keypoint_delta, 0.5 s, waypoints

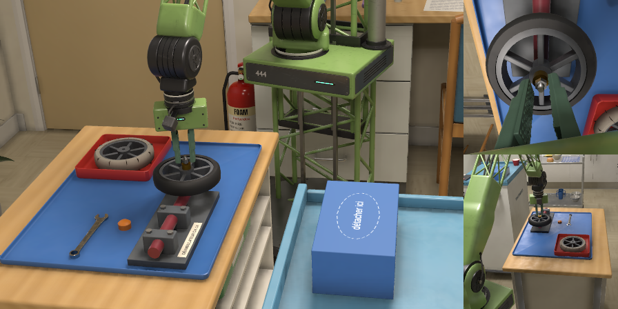R -147 750 1507, 0 100 0, -100 0 -4, 20. Base. Camera 1600, -3 44 90, 100 6 0

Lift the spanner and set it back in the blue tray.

R501500500484500529513500471
